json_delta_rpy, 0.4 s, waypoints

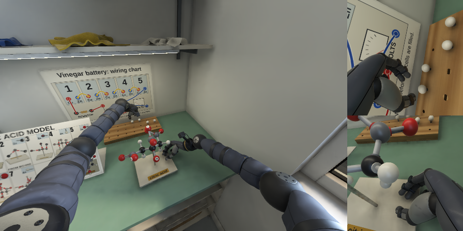R 511 231 36, -57 45 -68, 72 68 -15, 22, tips 15 28 124, 24 65 125, 6 65 125, -10 41 66, -22 39 60. L 695 599 106, 10 41 -91, -99 1 -11, 33, tips 15 -23 124, 24 -70 126, 6 -71 125, -10 -41 66, -21 -39 60. Base. Head 22 33. Camera 129 31 590, 78 31 -54, 37 -93 0

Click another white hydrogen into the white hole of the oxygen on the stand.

{"right": {"position": {"x": -3.8, "y": -2.1, "z": -19.5}, "rotation": {"roll": -1.6, "pitch": 0.9, "yaw": 0.5}, "grip": 0.33, "thumb": {"thumb_x": 0.0, "thumb_y": -0.4, "thumb_z": 0.3}, "index": {"index_x": 0.1, "index_y": 0.2, "index_z": 0.0}, "middle": {"middle_x": -3.0, "middle_y": 19.1, "middle_z": 6.0}, "ring": {"ring_x": 0.0, "ring_y": 0.0, "ring_z": 0.1}, "little": {"little_x": 0.2, "little_y": 0.0, "little_z": 0.1}}, "left": {"position": {"x": 4.9, "y": 7.0, "z": -13.2}, "rotation": {"roll": 1.9, "pitch": -0.3, "yaw": 0.6}, "grip": 0.35, "thumb": {"thumb_x": 0.1, "thumb_y": 0.3, "thumb_z": 0.1}, "index": {"index_x": 0.0, "index_y": -0.2, "index_z": 0.0}, "ring": {"ring_x": -0.1, "ring_y": 0.1, "ring_z": -0.6}, "little": {"little_x": 0.2, "little_y": 0.0, "little_z": 0.1}}, "base": {"forward": -0.1, "left": 0.0, "turn_left": 0.0}, "head": {"pan": -0.2, "tilt": 0.0}}
